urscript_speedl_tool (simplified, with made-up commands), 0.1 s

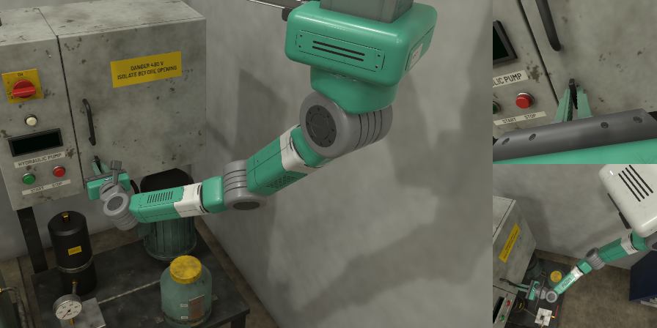R -385 822 1136, -49 0 87, 87 1 49, 10. Base. Camera 1922, 3 57 82, 100 -5 0

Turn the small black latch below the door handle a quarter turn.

speedl(in_tool([0.000, 0.000, 0.000, 0.00, 0.00, 0.00]), a=5)
rq_move(254)
set_base([0.000, 0.000, 0.00])
